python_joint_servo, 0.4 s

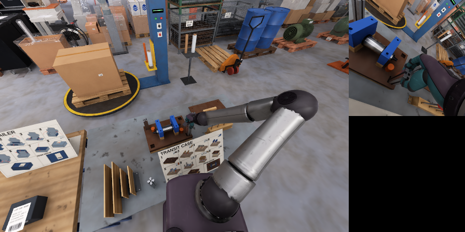R joints 49 54 52 119 53 -20 -97, 515 12 980, 0 0 -100, 95 30 0, 24, tips 15 26 124, 24 65 126, 6 65 125, -10 43 56, -22 42 51. Torso joints 820. Base. Camera 19 149 1701, 63 -3 -77, -6 -100 0
arm.servo_j([0.858, 0.944, 0.906, 2.079, 0.921, -0.355, -1.694])
arm.gripper.move(0.024)
arm.move_thumb(0.015, 0.026, 0.124)
arm.move_index(0.024, 0.065, 0.126)
arm.move_middle(0.006, 0.065, 0.125)
arm.move_ring(-0.010, 0.043, 0.056)
arm.move_little(-0.022, 0.042, 0.051)
torso.move(0.820)
base.move(0.000, 0.000, 0.000)

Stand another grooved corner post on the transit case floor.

arm.servo_j([0.863, 0.960, 0.890, 2.060, 0.926, -0.303, -1.709])
arm.gripper.move(0.009)
arm.move_thumb(0.017, 0.047, 0.118)
arm.move_index(0.023, 0.053, 0.122)
arm.move_middle(0.005, 0.056, 0.121)
arm.move_ring(-0.010, 0.044, 0.056)
arm.move_little(-0.021, 0.041, 0.052)
